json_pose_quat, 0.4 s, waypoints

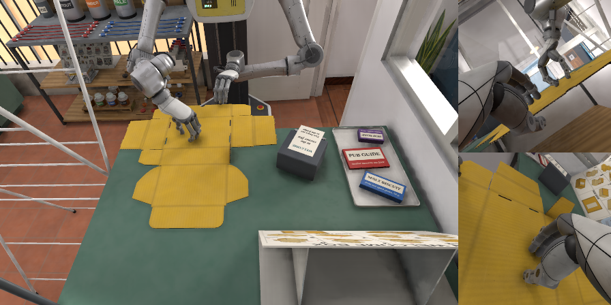R 704 -107 19, 3 -2 -100, 42 91 -1, 32, tips 14 26 134, 24 74 135, 6 75 135, -11 75 131. L 525 -2 12, 75 -16 -64, -63 14 -77, 32, tips 15 -27 134, 25 -75 135, 7 -75 135, -11 -75 131. Base. Camera 1401 107 690, -66 -7 -75, -3 100 -7
{"right": {"position": [0.704, -0.107, 0.019], "rotation": [0.018, 0.217, 0.976, -0.007], "gripper": 0.032, "thumb": [0.014, 0.026, 0.134], "index": [0.024, 0.074, 0.135], "middle": [0.006, 0.075, 0.135], "ring": [-0.011, 0.075, 0.131]}, "left": {"position": [0.525, -0.002, 0.012], "rotation": [0.267, -0.570, 0.705, -0.327], "gripper": 0.032, "thumb": [0.015, -0.027, 0.134], "index": [0.025, -0.075, 0.135], "middle": [0.007, -0.075, 0.135], "ring": [-0.011, -0.075, 0.131]}, "base": [0.000, 0.000, 0.000]}

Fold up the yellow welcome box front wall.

{"right": {"position": [0.704, -0.107, 0.009], "rotation": [0.015, 0.217, 0.976, -0.009], "index": [0.025, 0.075, 0.136], "middle": [0.007, 0.076, 0.135]}, "left": {"position": [0.555, -0.001, 0.012], "rotation": [0.266, -0.571, 0.704, -0.327], "index": [0.025, -0.075, 0.136], "middle": [0.006, -0.075, 0.135]}}
